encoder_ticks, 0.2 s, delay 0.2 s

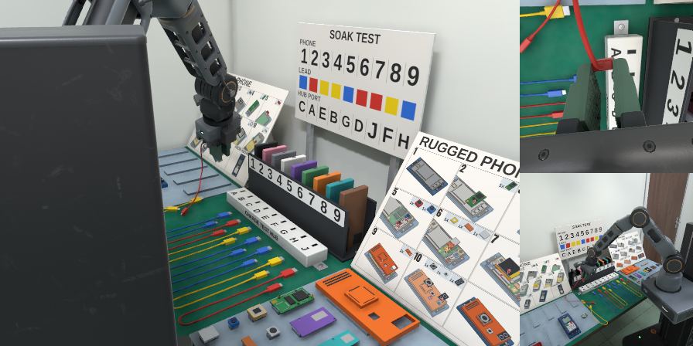R joints 35 34 104 22 24 -80, 505 -276 956, 37 -7 -93, 40 -89 23, 15. Torso joints 548. Base. Camera -443 -107 1307, 88 -25 -39, -28 -96 0
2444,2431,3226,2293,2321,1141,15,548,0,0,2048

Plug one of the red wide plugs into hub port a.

2536,2526,3197,2694,2336,787,0,548,0,0,2048
